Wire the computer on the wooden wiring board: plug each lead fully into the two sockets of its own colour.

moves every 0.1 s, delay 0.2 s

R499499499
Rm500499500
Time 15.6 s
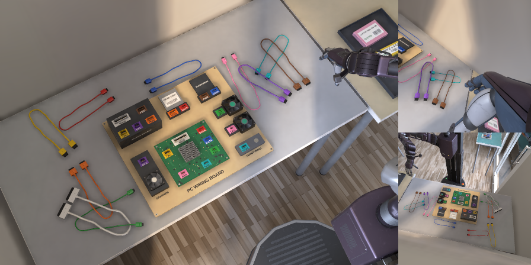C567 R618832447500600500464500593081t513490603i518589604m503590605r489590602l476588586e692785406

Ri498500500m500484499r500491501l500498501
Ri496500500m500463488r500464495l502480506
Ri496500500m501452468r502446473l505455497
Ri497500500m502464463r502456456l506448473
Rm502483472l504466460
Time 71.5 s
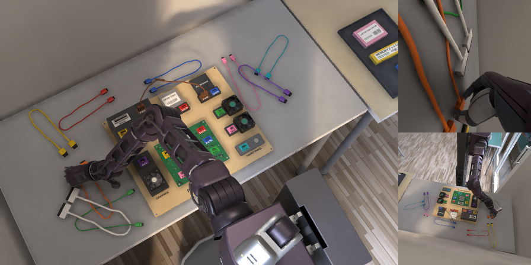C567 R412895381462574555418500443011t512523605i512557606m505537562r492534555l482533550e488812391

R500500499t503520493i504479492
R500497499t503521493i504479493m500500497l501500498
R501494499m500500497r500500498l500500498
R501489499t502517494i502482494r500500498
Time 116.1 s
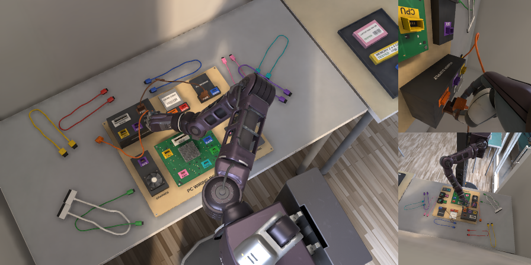C567 R476869423455549575414499449010t514524604i514556605m506538553r492536547l482535543e551790402

hold
hold
hold
R499503498497498501500e505506498
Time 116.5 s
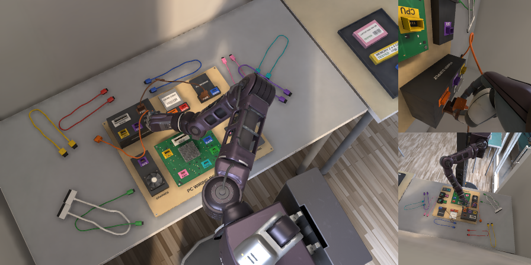C567 R476869423455549575414499449010t514524604i514556605m506538553r492536547l482535543e551790402

R499506499495497501500e509512496
R499506499e509511496
R500504499e503509498
R500504498e505509497
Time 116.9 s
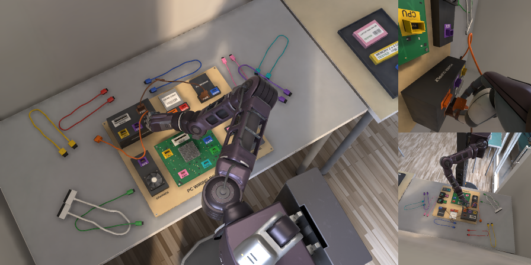C567 R476871423453552571415496447010t514524604i514556605m506538553r492536547l482535543e554793401

R499505498e506513496
R500504499e505508497
Re501504499
R499500499
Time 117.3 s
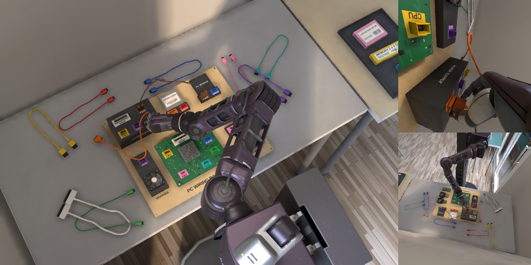C567 R476873423453552571415496447011t513523604i514555605m506538553r492536547l482535543e555796399

hold
hold
Rt502511498i500489497
Rt503513497i501487496
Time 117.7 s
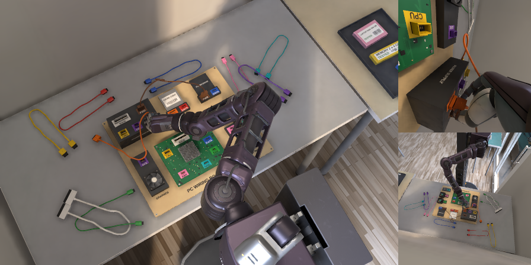C567 R476873423453552571415496447011t513523604i514555605m506538553r492536547l482535543e556797399

Rt502508498i500492498
Ri501492498
hold
hold
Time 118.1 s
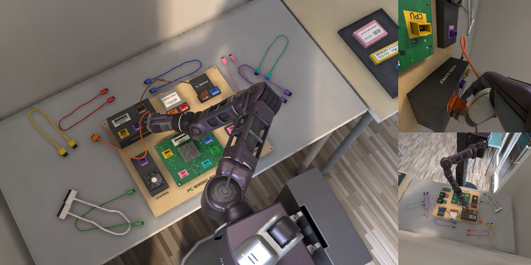C567 R476873423453552571415496447011t513523604i512555605m506538553r492536547l482535543e556797399

hold
hold
hold
hold
